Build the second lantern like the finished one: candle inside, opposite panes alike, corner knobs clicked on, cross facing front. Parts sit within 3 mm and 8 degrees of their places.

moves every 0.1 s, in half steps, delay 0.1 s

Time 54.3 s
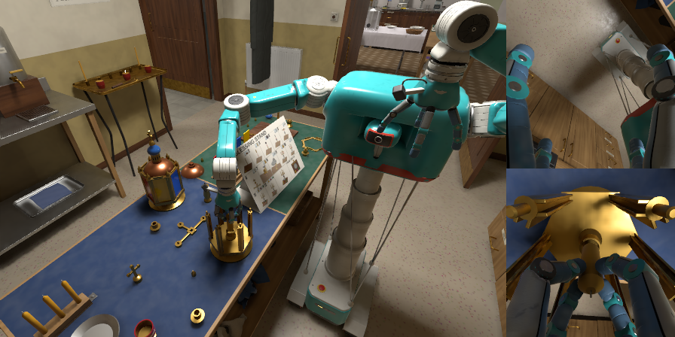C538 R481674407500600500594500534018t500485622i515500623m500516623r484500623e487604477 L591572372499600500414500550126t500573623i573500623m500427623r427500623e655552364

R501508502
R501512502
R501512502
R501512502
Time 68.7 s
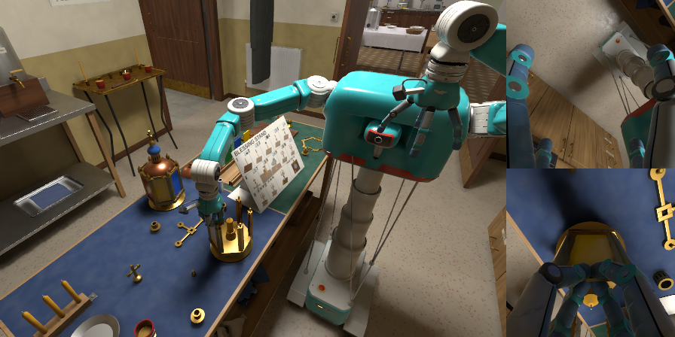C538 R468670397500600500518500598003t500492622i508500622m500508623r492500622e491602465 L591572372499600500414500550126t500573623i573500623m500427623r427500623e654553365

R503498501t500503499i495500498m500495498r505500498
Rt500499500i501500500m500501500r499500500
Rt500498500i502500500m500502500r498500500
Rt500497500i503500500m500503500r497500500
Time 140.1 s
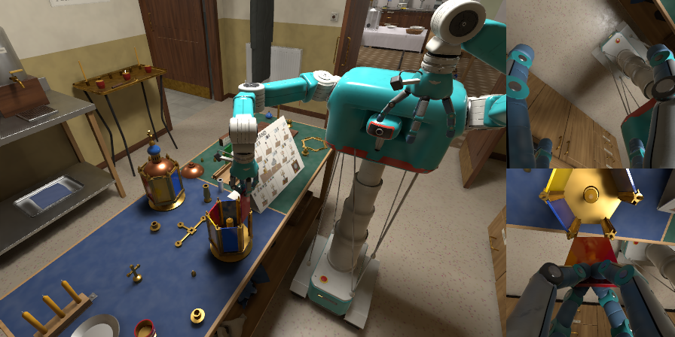C538 R496638400500600499594500535004t500492622i508500623m500509622r491500623e501590473 L595572386499600500414500552126t500573623i573500623m500427623r427500623e659552377

R500500500i480499487r518499489
R498506501i480499487r518499489
R499506503i480499487r518499489
R501504502i480499487r518499489
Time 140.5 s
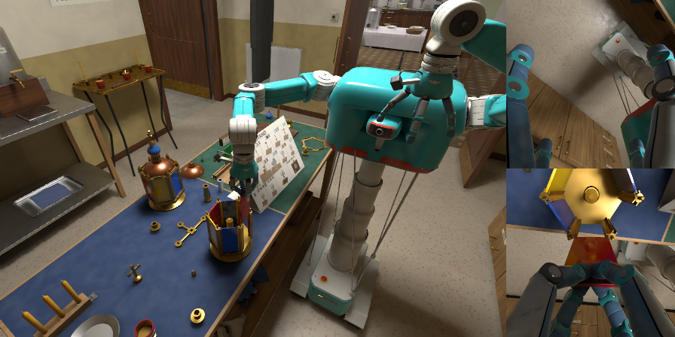C538 R495639400500600499594500535004t500492622i508500623m500509622r491500623e501590473 L595572386499600500414500552126t500573623i573500623m500427623r427500623e659552377

R503504501i480499487r518499489
R503504501i480499487m500483489r518499489
R501504502i480499487r518499489
R501504502i480499487r518499489
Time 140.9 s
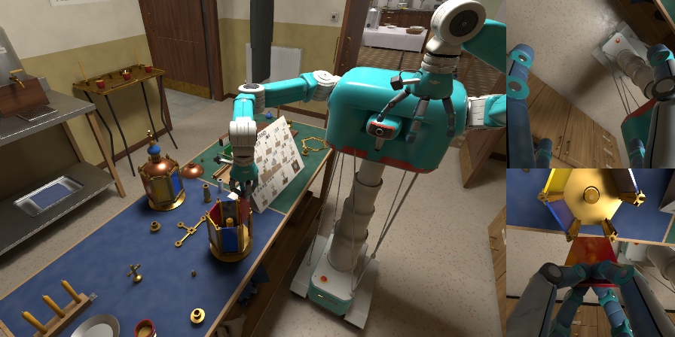C538 R495640400500600499594500535004t500492622i508500623m500509622r491500623e501591473 L596572386499600500414500552126t500573623i573500623m500427623r427500623e659552377

R501502502i480499487r518498489
Ri480498487r518498489
Ri480498487r518498489
Ri480498487r518498489
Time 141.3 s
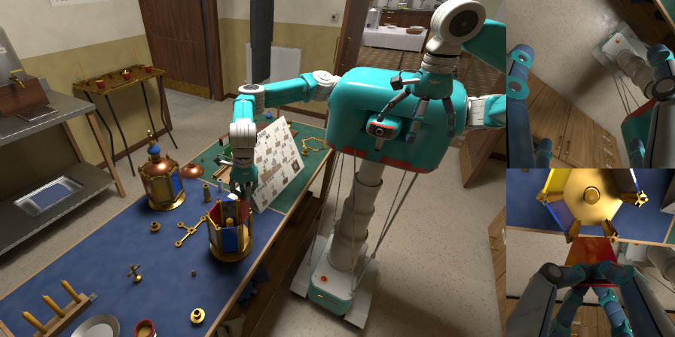C538 R495642400500600499594500535004t500492622i508500623m500509622r491500623e501592473 L595572386499600500414500552126t500573623i573500623m500427623r427500623e659552377

R501498502i480498487r518498489
R501510502i480498487r518498489
R503528503i480498487r518498489
R503548503i480498487r518498489
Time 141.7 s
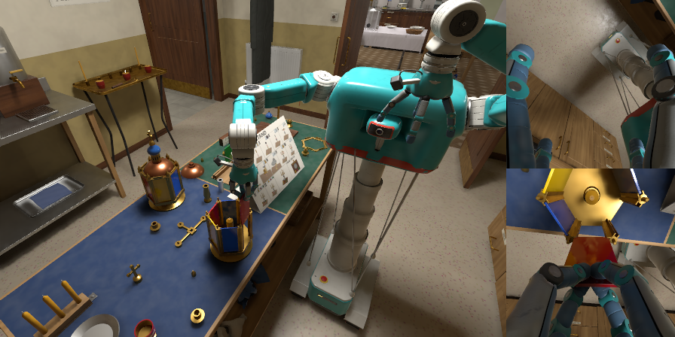C538 R495643400500600499594500535004t500492622i508500623m500509622r491500623e501592473 L596572386499600500414500552126t500573623i573500623m500427623r427500623e659552377

R501564502i480498487r518498489
R500572500i480498487r518498489
R502572499499500503500i480498487r518498489
R503564501i480498487r518498489
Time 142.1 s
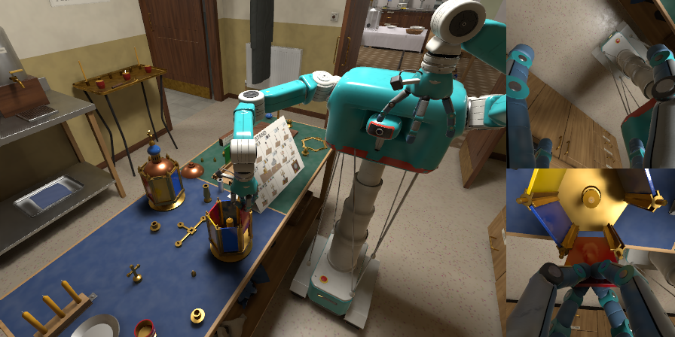C538 R495658400500600499594500535004t500492622i508500623m500509622r491500623e501601473 L595572386499600500414500552126t500573623i573500623m500427623r427500623e659552377

R501550502i480498487r518498489
R501536502i480498486r518498489
R501520502i480498486r518498489
R501514502500500500500i480498486r518498489
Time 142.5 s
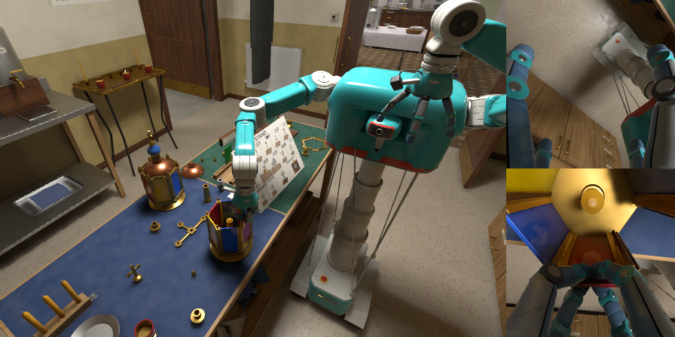C538 R495668400499600499594501535004t500492622i508500623m500509622r491500623e502605472 L595572386499600500414500552126t500573623i573500623m500427623r427500623e659552377

R501512502i480498487r518498489
Ri480498487r518498489
R503498501i480498487r518498489
Ri480498487r518498489
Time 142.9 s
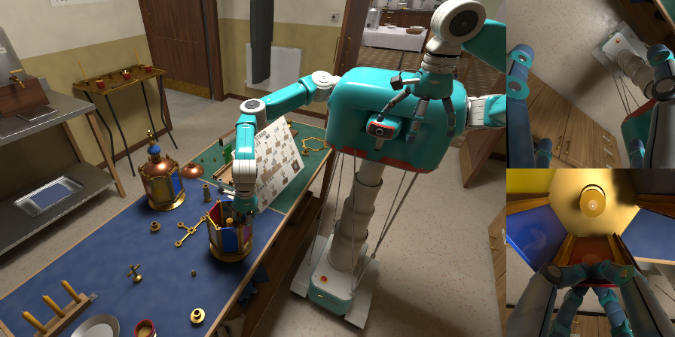C538 R495671400499600499594501535004t500492622i508500623m500509622r491500623e503606472 L596572386499600500414500552126t500573623i573500623m500427623r427500623e659552377

Ri480498487r518498489
Rt500508495i485498490m500487492r514498492
Rt500503499i495499498m500495498r505499498
Rt500499500i501500500m500501500r499500500
Rt500498500i502500500m500502500r498500500
Rt500497499i503500499m500503499r497500499
Rt500496500i504500500m500504500r496500500
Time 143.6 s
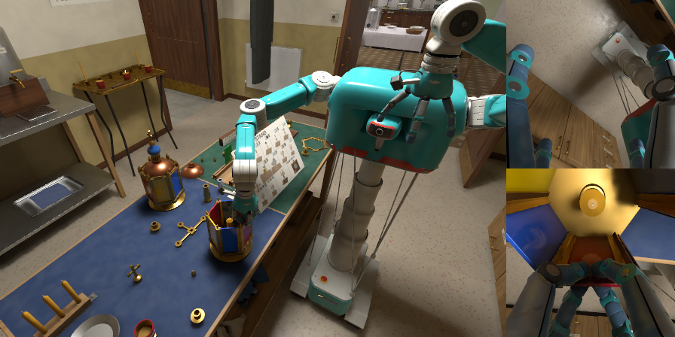C538 R495671400499600499594501535009t500489622i510500623m500511622r489500623e503606472 L595572386499600500414500552126t500573623i573500623m500427623r427500623e659552377

R501494502t500492500i509500500m500508500r492500500
R501482502i509500500m500508501
R501466502i506500500m500504500
R501444502i502500500
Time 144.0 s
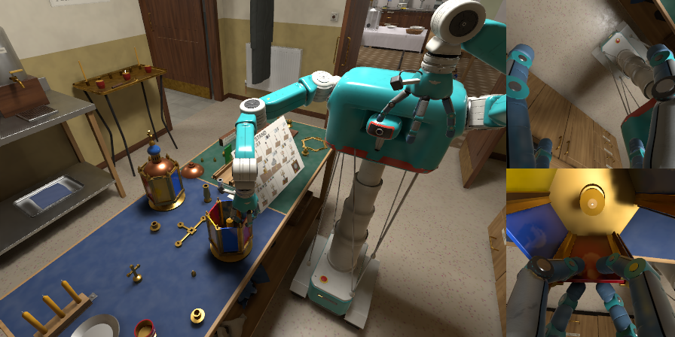C538 R496669400499600499594501535023t500482622i518500623m500518623r483500623e502606472 L595572386499600500414500552126t500573623i573500623m500427623r427500623e659552377

R495430508
R469440531
R440460555500502500500t500500501m500500501
R422478571502504499500
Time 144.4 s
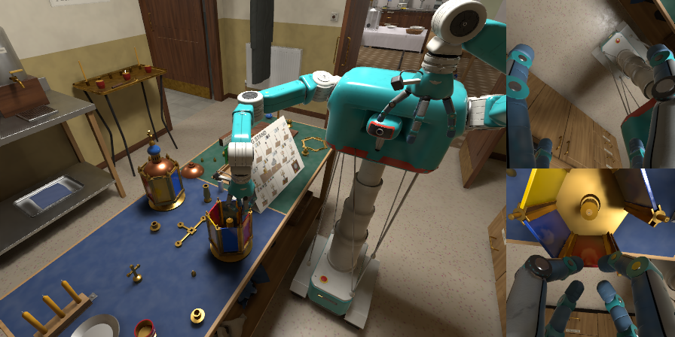C538 R489657406499600499594501534024t500481623i519500623m500518623r481500623e498599478 L596572386499600500414499552126t500573623i573500623m500427623r427500623e659552377

R417488575
R422492577500502500500
R429494583500504500500
R438494590
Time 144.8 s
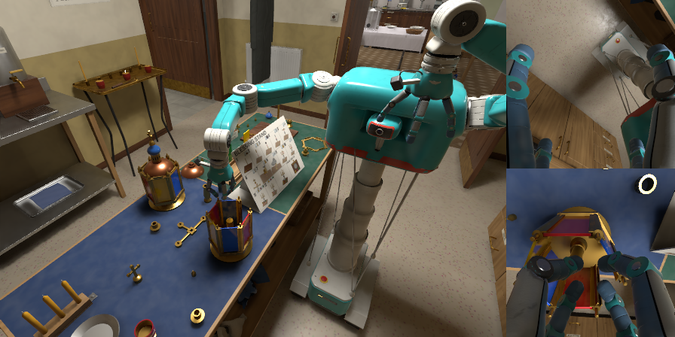C538 R471655422499600500595501532024t500481623i519500623m500519623r481500623e494597492 L596572386499600500414499552126t500573623i573500623m500427623r427500623e659552377

R445494596500502500500
R457494600500504500500
R467494603
R479494607500502500500
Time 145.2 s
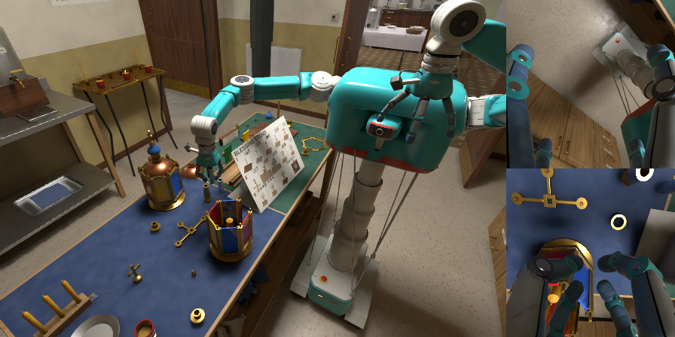C538 R461655443499600499596501530024t500481623i519500623m500518623r481500623e492593509 L595572386499600500414499552126t500573623i573500623m500427623r427500623e659552377

R487494610500504500500
R497494610
R504496610500502500500
R508504604502502499500
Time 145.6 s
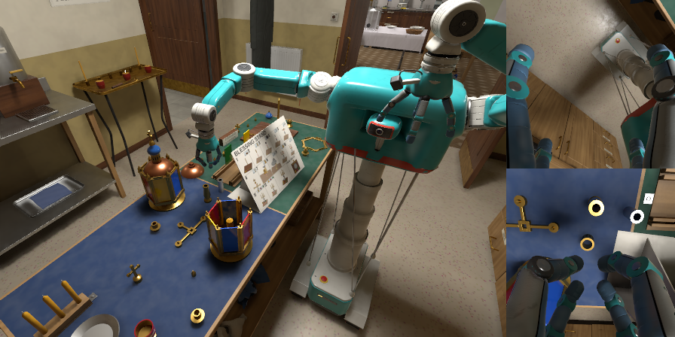C538 R459654467499600499596501527024t500481623i519500623m500518623r481500623e494586530 L595572386499600500414500552126t500573623i573500623m500427623r427500623e659552377

R508514593501504497500
R505522562
R502526533
R501516513
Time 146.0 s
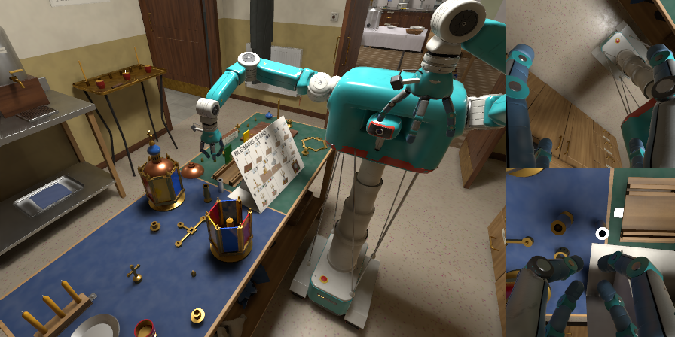C538 R459659481500600500597500526024t500481623i519500623m500518623r481500623e498582539 L596572386499600500414500552126t500573623i573500623m500427623r427500623e659552377

hold
hold
hold
hold
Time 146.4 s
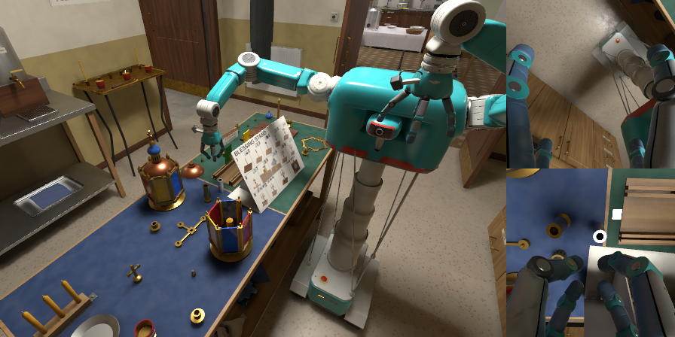C538 R459660482500600500597500526024t500481623i519500623m500518623r481500623e498582539 L596572386499600500414500552126t500573623i573500623m500427623r427500623e659552377

hold
R502498499
R502498499
R500498500
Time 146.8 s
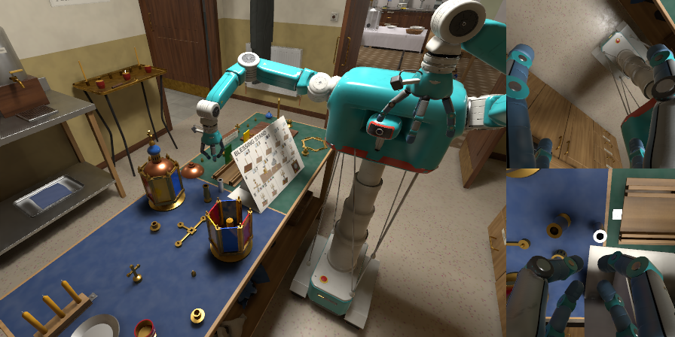C538 R459660481500600500597500526024t500481623i519500623m500518623r481500623e498582539 L596572386499600500414500552126t500573623i573500623m500427623r427500623e659552377

hold
hold
hold
B494500500
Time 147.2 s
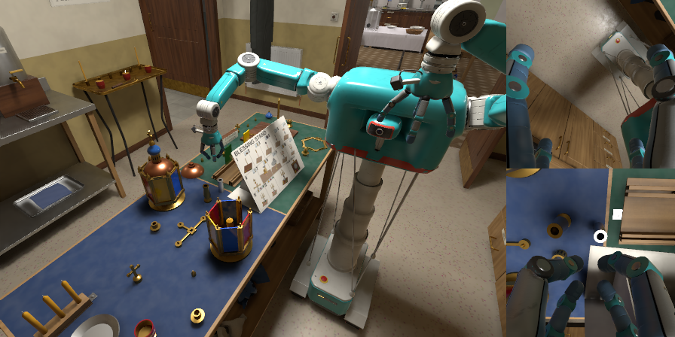C538 R459660481500600500597500526024t500481623i519500623m500518623r481500623e498582539 L596572386499600500414500552126t500573623i573500623m500427623r427500623e659552377

B484500500
B473500499
B463500499
B454500500
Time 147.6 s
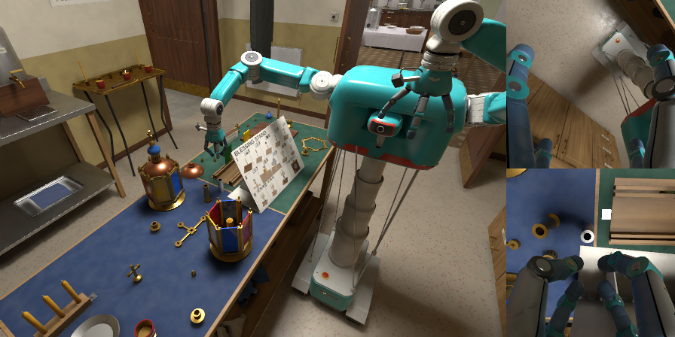C538 R464660489500600500597500526024t500481623i519500623m500518623r481500623e501582545 L600572393499600500415500552126t500573623i573500623m500427623r427500623e663552382

B447500499
B440500499
B436500498
B434500498
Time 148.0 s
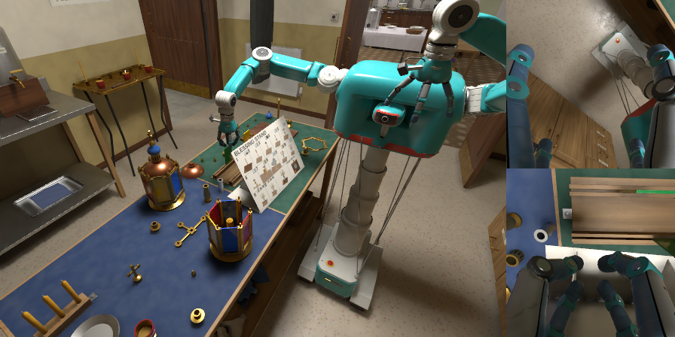C538 R478660513500600500597500525024t500481623i519500623m500518623r481500623e517582570 L614572417499600500415500552126t500573623i573500623m500427623r427500623e678552408

B434500498
B436500497
B440500497
B447500498
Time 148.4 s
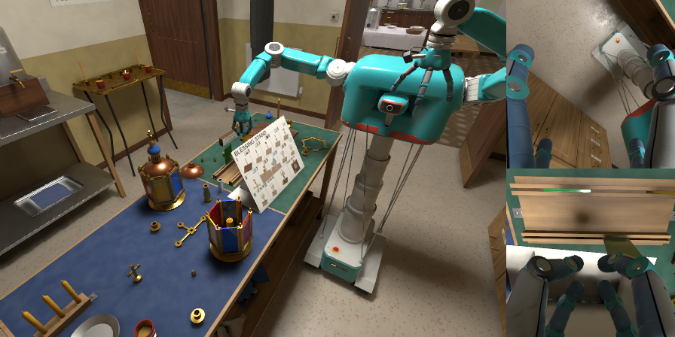C538 R491660535500600500597500525024t500481623i519500623m500518623r481500623e528582589 L627572438499600500415500552126t500573623i573500623m500427623r427500623e689552426

B456500498
B465500498
B476500498
B488500498
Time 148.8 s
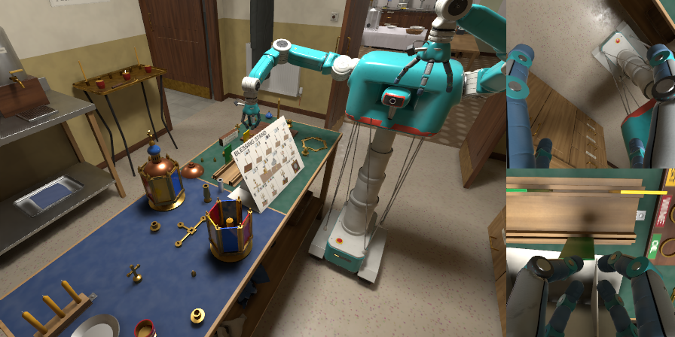C538 R501660550500600500597500525024t500481623i519500623m500518623r481500623e539582606 L636572454499600499415500553126t500573623i573500623m500427623r427500623e699552442

hold
R499500496
hold
hold
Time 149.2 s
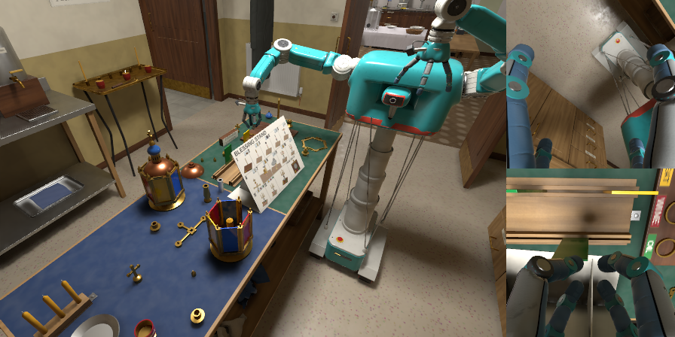C538 R501660552500600500597500524024t500481623i519500623m500518623r481500623e541582609 L636572454499600500415500553126t500573623i573500623m500427623r427500623e700552445

hold
hold
hold
hold
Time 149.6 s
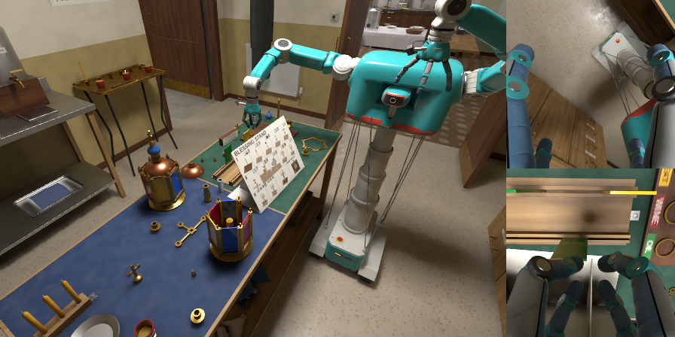C538 R501660552500600500597500524024t500481623i519500623m500518623r481500623e540582609 L636572455499600500415500553126t500573623i573500623m500427623r427500623e700552445

hold
R500498504
R496502517
R490508534
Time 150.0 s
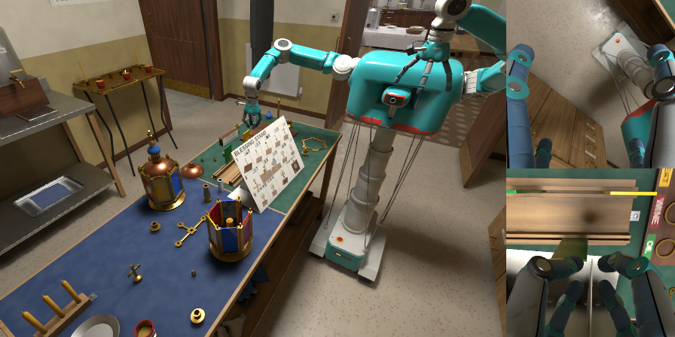C538 R501660553500600500597500525024t500481623i519500623m500518623r481500623e541582609 L636572455499600500415500553126t500573623i573500623m500427623r427500623e700552445

R480516555
R474526572
R471534575
R475538568
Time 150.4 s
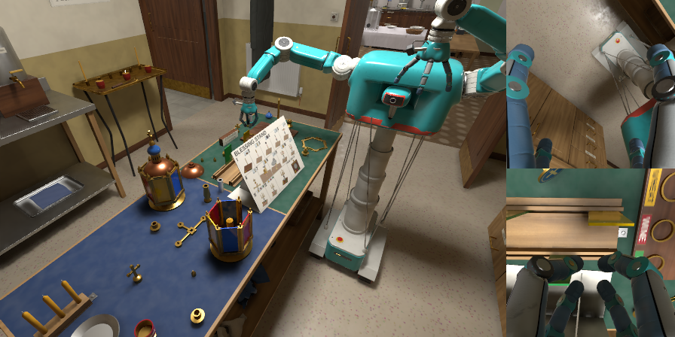C538 R495666567500600500597500524024t500481623i519500623m500518623r481500623e542581613 L636572455499600500415500553126t500573623i573500623m500427623r427500623e700552445

R484536547
R492528524
R497516510
hold
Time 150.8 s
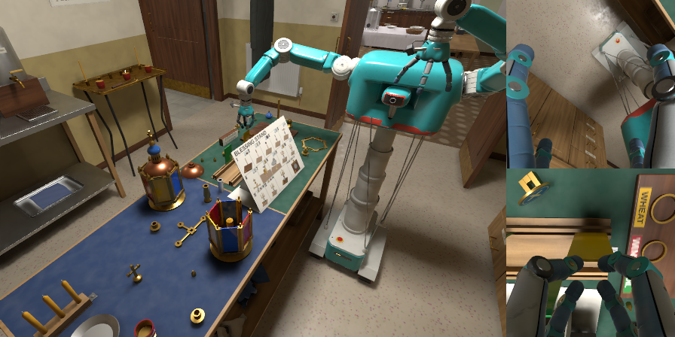C538 R493673574500600500597500524024t500481623i519500623m500518623r481500623e542583613 L636572455499600500415500553126t500573623i573500623m500427623r427500623e700552445

hold
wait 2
R502514499
R501530497498502501500
R499534498
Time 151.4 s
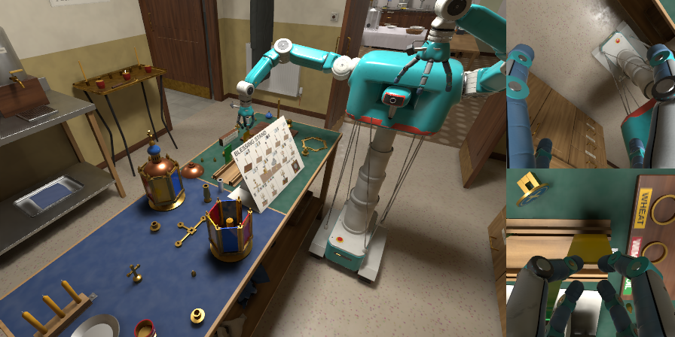C538 R493674574500600500597500524024t500481623i519500623m500518623r481500623e542584613 L636572455499600500415500553126t500573623i573500623m500427623r427500623e700552445

R500530500
R501524502
R503518501
R501508502
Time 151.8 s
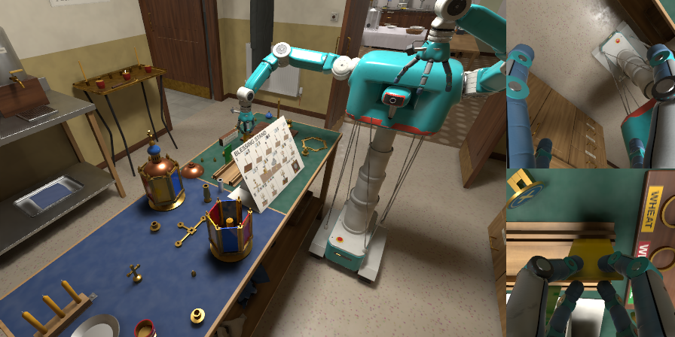C538 R493682573500600499597500523024t500481623i519500623m500518623r481500623e541588611 L636572455499600500415500553126t500573623i573500623m500427623r427500623e700552445

hold
hold
hold
Rt500506500i496500500m500494500r505500500
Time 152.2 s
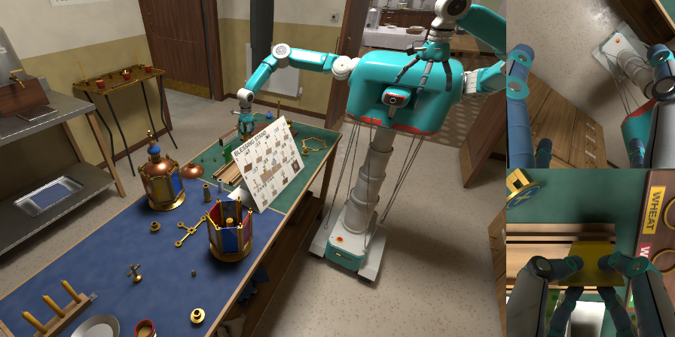C538 R493682573500600499597500523024t500481623i519500623m500518623r481500623e541589611 L636572455499600500415500553126t500573623i573500623m500427623r427500623e700552445

hold
Rt500506499i495500500m500494499r505500500
Rt500506499i495500500m500494499r505500500
Rt500505500i495500500m500494500r505500500
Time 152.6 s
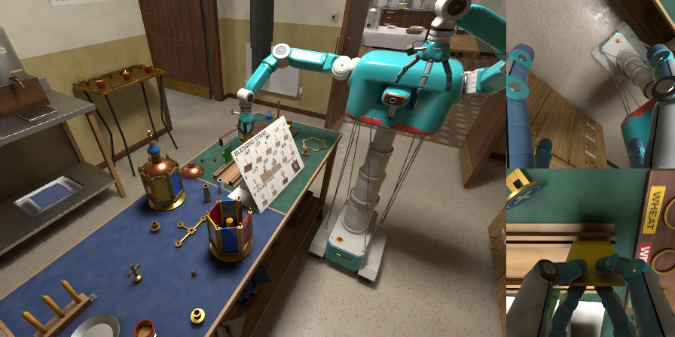C538 R493682573500600499597500523012t500487623i515500623m500513623r486500623e541589611 L636572455499600500415500553126t500573623i573500623m500427623r427500623e700552445

Rt500504500i495500500m500495500r505500500
Rt500499500i495500500m500500499r505500500
Ri495500500m500501499r501500500
Rt500505498i495500497m500492497r506500497
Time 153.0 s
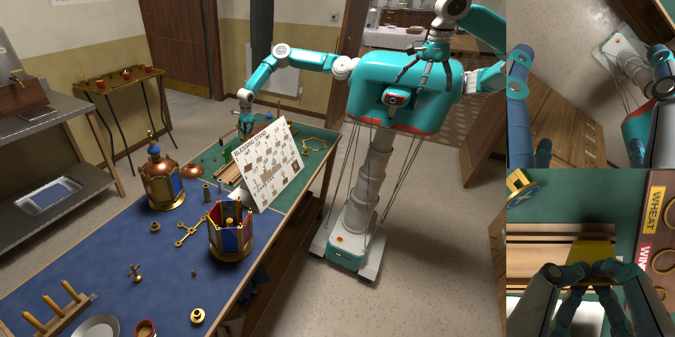C538 R493682573500600499597501523009t500489624i511500624m500511624r489500624e541589611 L636572455499600500415500553126t500573623i573500623m500427623r427500623e700552445

Rt500511495i488500493m500484493r513500493
Rt500515492i482500487m500478487r520500487
Rt500514492i481500487m500479487r520500487
R501488502
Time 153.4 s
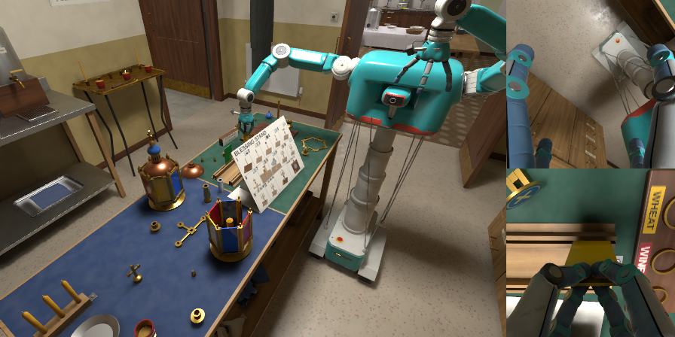C538 R493682573500600499597500523004t500491623i509500623m500509623r491500623e541589611 L636572455499600500415500553126t500573623i573500623m500427623r427500623e700552445

R501474502r518500488
R501458502i483500489m500480487
R503450501
R502436499
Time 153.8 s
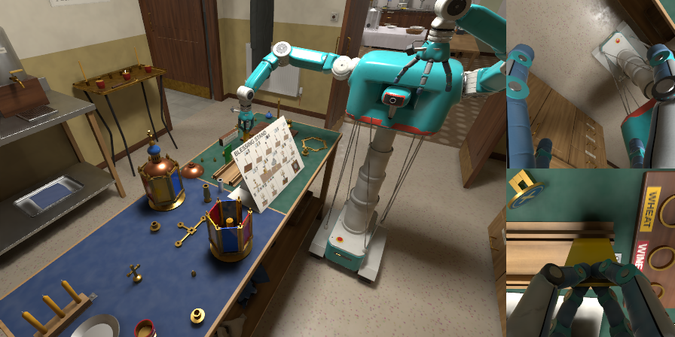C538 R493677573500600499597501523003t500492623i509500622m500508623r491500623e542584613 L636572455499600500415500553126t500573623i573500623m500427623r427500623e700552445

R501418502
R501402502
R503392501
R503390501
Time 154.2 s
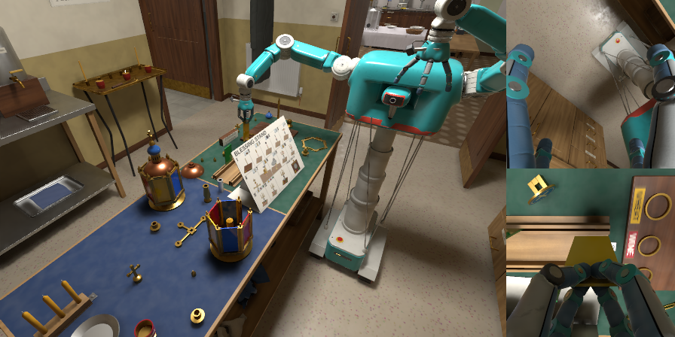C538 R493661573499600499597501523003t500492623i509500622m500508623r491500623e545577615 L636572455499600500415500553126t500573623i573500623m500427623r427500623e700552445

R500390500
R502390495500498500500
R506392487500496500500
R511396472500492500500
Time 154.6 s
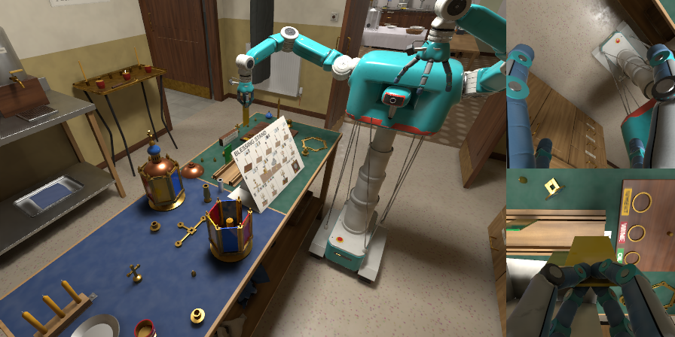C538 R493635572499600499597501525003t500492623i509500622m500508623r491500623e549568618 L636572455499600500415500553126t500573623i573500623m500427623r427500623e700552445

R515404456500486500500t500513492m501479486r517500489
R519416439499480498500
R524432424502474499500
R528450412502470499500
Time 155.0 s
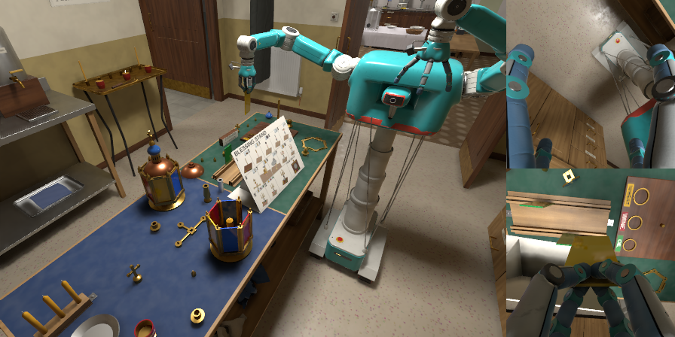C538 R497615561500600499593501536003t500492623i509500622m500508623r491500623e545571613 L636572455499600500415500553126t500573623i573500623m500427623r427500623e700552445

R532466404500468500500e464526439
R533478402500468500500i484500490m501479486
R534484399500468500500
R534490399500466500500
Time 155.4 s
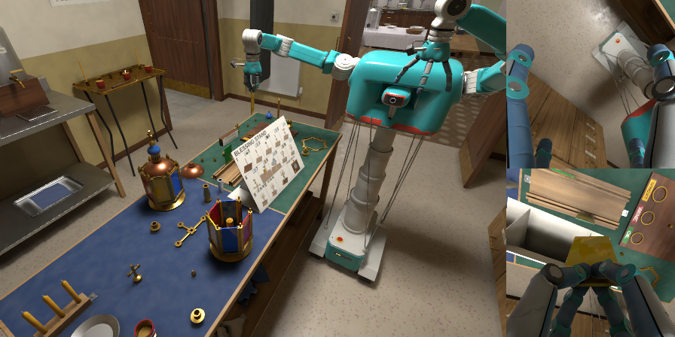C538 R504609540500600500582500558003t500492623i509500622m500508623r491500623e538577598 L636572455499600500415500553126t500573623i573500623m500427623r427500623e700552445

R533492397500466500500e482508419
R533492397500466500500e491492420
R536490398498468501500e497484420
R536492398498466501500e502484416
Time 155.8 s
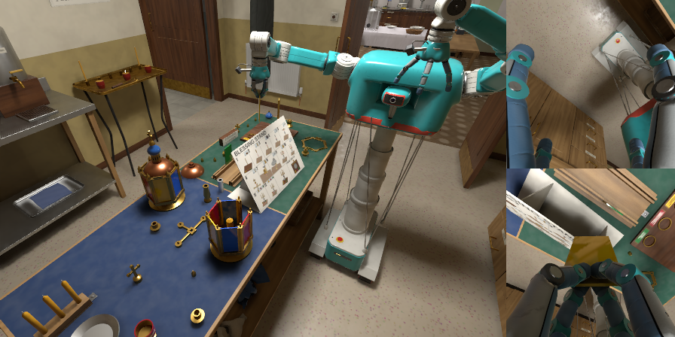C538 R511608518500600500564500577003t500492623i509500622m500508623r491500623e536577580 L636572455499600500415500553126t500573623i573500623m500427623r427500623e700552445

R534492399500466500500t500514491m501479485e509478413
R534496399500466500500
R534502399500468500500
R534518404500468500500i485500491m501479486
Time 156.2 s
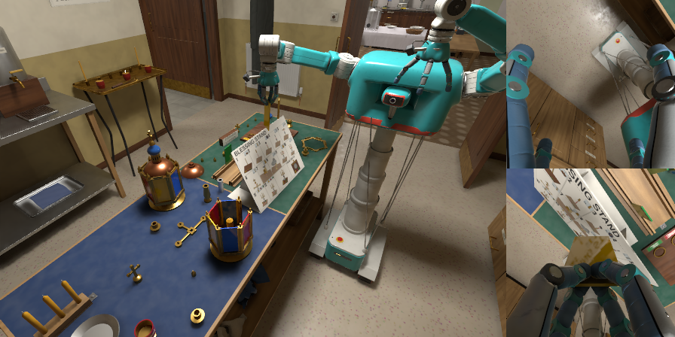C538 R519607495500600500543500590003t500492623i509500622m500508623r491500623e539574560 L636572455499600500415500553126t500573623i573500623m500427623r427500623e700552445

R531536409498470501500m501479486
R524554424499474503500m501478486r517500490
R518570446501482502500m501478486
R512568470500490500500m501478485
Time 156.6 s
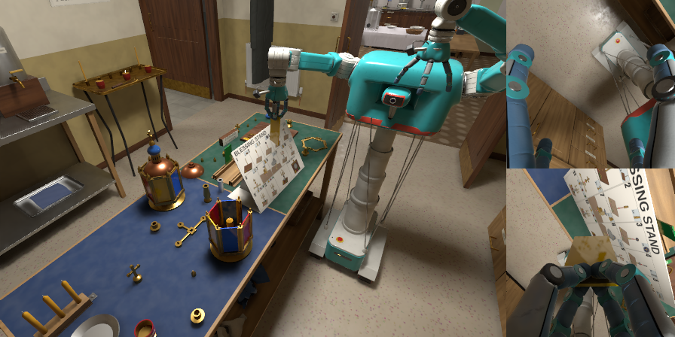C538 R525617477499600500523500597003t500492623i509500623m500508623r491500623e543580545 L636572454499600500415500553126t500573623i573500623m500427623r427500623e700552445

R506552487498494501500m501478485
R501530497498498501500m501478485
Rm501478485
Rm501478484
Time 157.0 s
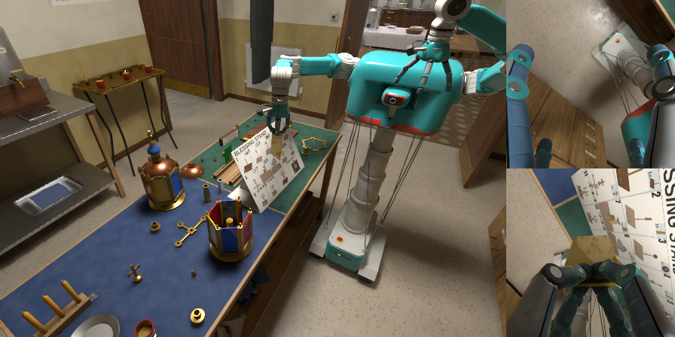C538 R526628474500600500520500598003t500492623i509500623m500508623r491500623e543584544 L636572455499600500415500553126t500573623i573500623m500427623r427500623e700552445

Rm502478484
Rm502478484
Rm502478484
R503496503m502478484
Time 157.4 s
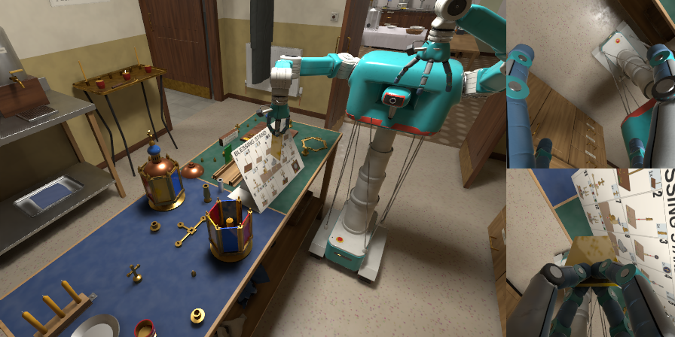C538 R526627474500600500520500598003t500492623i509500623m500508623r491500623e543584544 L636572455499600500415500553126t500573623i573500623m500427623r427500623e700552445

R502496506m502478484
Rm502478484
R501496504m502478484
Rm502478484
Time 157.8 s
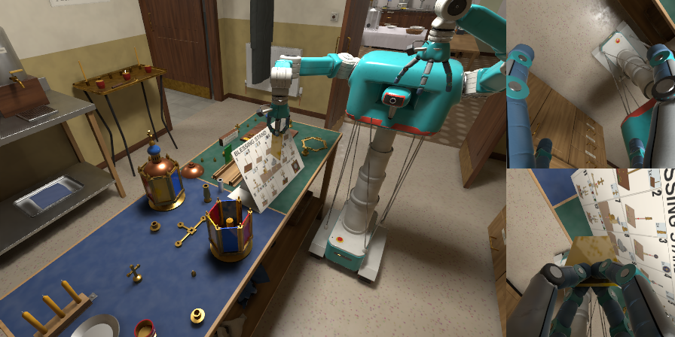C538 R526627474500600500520500598003t500492623i509500623m500508623r491500623e542584545 L636572455499600500415500553126t500573623i573500623m500427623r427500623e700552445

Rt501514491m502478484
Rt501514491i486500492m502478484
Rt501514491m502478484 B507500500
Rt501514491m502478484 B518500500
